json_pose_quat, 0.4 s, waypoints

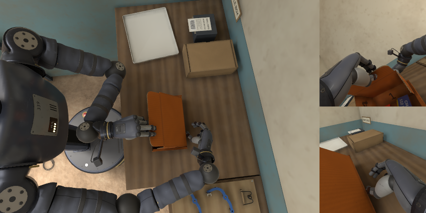R 632 -74 59, -43 51 -74, 76 65 0, 32, tips 15 23 124, 24 70 125, 6 70 125, -10 41 66, -21 39 59. L 455 -82 224, 78 -2 -63, -63 1 -78, 0, tips 14 -42 123, 23 -53 125, 5 -53 124, -10 -43 56, -22 -42 51. Base. Camera 474 -149 902, 3 23 -97, 99 -12 0
{"right": {"position": [0.632, -0.074, 0.059], "rotation": [0.326, -0.390, -0.848, -0.151], "gripper": 0.032, "thumb": [0.015, 0.023, 0.124], "index": [0.024, 0.070, 0.125], "middle": [0.006, 0.070, 0.125], "ring": [-0.010, 0.041, 0.066], "little": [-0.021, 0.039, 0.059]}, "left": {"position": [0.455, -0.082, 0.224], "rotation": [0.300, -0.630, 0.645, -0.310], "gripper": 0.000, "thumb": [0.014, -0.042, 0.123], "index": [0.023, -0.053, 0.125], "middle": [0.005, -0.053, 0.124], "ring": [-0.010, -0.043, 0.056], "little": [-0.022, -0.042, 0.051]}, "base": [0.000, 0.000, 0.000]}

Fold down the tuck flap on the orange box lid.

{"right": {"position": [0.632, -0.075, 0.059], "thumb": [0.015, 0.023, 0.125], "middle": [0.006, 0.071, 0.125], "little": [-0.021, 0.040, 0.059]}, "left": {"position": [0.449, -0.081, 0.216], "rotation": [0.368, -0.592, 0.607, -0.382], "thumb": [0.020, -0.075, 0.105], "index": [0.019, -0.035, 0.116], "middle": [0.005, -0.038, 0.115], "ring": [-0.010, -0.042, 0.056]}}
